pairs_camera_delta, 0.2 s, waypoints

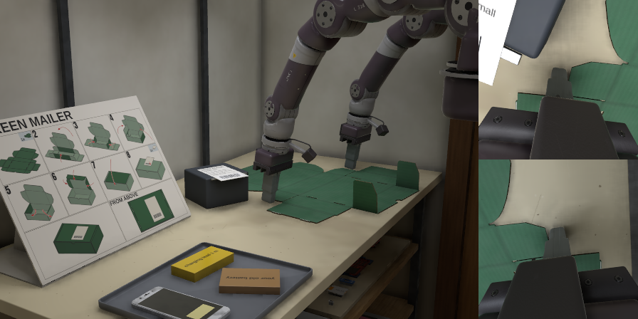R 327 14 1752, -11 94 34, 64 -19 74, 0. L 71 90 1449, -12 94 33, 64 -19 75, 0. Base. Camera 455, 0 -97 -24

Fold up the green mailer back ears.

R: position x=-3 y=+1 z=-3 rotation rx=+0.0 ry=+0.0 rz=+0.1 | L: position x=+2 y=-1 z=+3 rotation rx=+0.1 ry=-0.1 rz=+0.4 | base forward=+0 left=+0 turn_left=+0.0
